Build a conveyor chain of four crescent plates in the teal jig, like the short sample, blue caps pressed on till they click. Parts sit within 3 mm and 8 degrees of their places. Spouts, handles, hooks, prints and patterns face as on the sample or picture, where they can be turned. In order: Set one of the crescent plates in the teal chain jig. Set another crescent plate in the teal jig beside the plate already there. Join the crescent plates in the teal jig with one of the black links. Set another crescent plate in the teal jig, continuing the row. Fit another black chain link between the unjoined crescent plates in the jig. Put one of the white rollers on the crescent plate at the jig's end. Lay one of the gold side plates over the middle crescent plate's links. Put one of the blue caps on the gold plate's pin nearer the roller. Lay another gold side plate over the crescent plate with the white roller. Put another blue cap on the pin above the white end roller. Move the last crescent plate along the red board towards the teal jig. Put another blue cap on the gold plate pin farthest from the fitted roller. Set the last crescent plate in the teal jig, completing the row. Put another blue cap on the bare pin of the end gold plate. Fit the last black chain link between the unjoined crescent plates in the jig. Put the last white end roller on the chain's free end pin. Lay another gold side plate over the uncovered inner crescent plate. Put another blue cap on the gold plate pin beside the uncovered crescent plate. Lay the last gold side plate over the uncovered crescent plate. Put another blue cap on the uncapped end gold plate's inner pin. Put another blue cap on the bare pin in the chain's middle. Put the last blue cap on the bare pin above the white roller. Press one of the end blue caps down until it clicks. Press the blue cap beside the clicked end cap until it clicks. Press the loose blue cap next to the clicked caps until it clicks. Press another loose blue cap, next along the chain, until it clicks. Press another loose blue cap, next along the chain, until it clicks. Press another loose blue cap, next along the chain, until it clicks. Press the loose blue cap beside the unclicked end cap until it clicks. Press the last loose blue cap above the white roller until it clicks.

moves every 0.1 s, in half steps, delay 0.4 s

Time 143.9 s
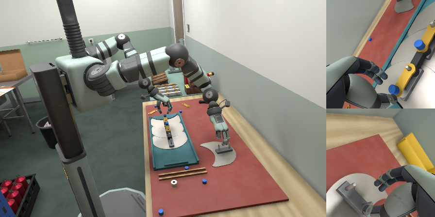C525 R551637445500600500519500402037t513514605i520564606m506564606r492534555e508542454 L488635523499600500401499515029t512482605i520441605m505440605r492466555e436538570

hold
B498497498
B494488492
B487475484
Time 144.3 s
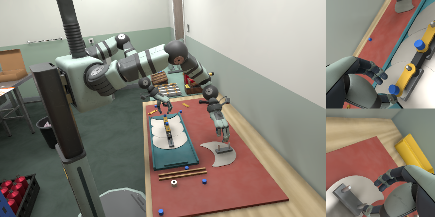C525 R552634445500600500519500402037t513514605i520564606m506564606r492534555e507539453 L488635523499600500401499515029t512482605i520441605m505440605r492466555e435538570

B481462476
B476453471
B474449468
B474450468
